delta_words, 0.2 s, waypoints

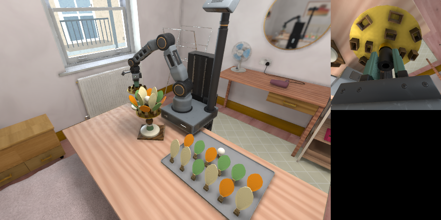R -247 551 1260, 0 100 0, -15 0 99, 28. Base. Camera 1573, -1 54 84, 100 1 0

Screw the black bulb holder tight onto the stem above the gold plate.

R right 1 away 1 cw 27 close 28 B500500500
